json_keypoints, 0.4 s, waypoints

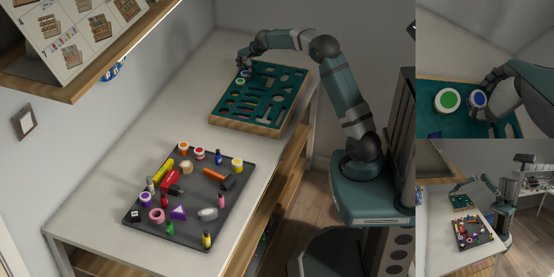R 433 -572 78, 3 -1 -100, 51 -86 2, 51, tips 15 14 124, 21 80 125, 4 80 125. Base. Camera 482 1290 1338, 5 -75 -66, -100 -2 -6
{"arm": {"points": [430.3, -570.7, 198.0, 415.6, -541.1, 77.3, 451.4, -602.0, 78.7], "thumb": [15.0, 14.0, 124.2], "index": [21.1, 79.9, 125.4], "middle": [4.1, 79.6, 125.0]}, "base": [0.0, 0.0, 0.000]}

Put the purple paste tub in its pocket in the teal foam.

{"arm": {"points": [466.0, -504.9, 226.7, 446.8, -475.5, 106.1, 490.9, -535.4, 107.4], "thumb": [14.8, 11.9, 124.2], "index": [21.1, 81.0, 125.3], "middle": [4.0, 81.0, 124.9]}, "base": [0.2, 0.0, 0.001]}
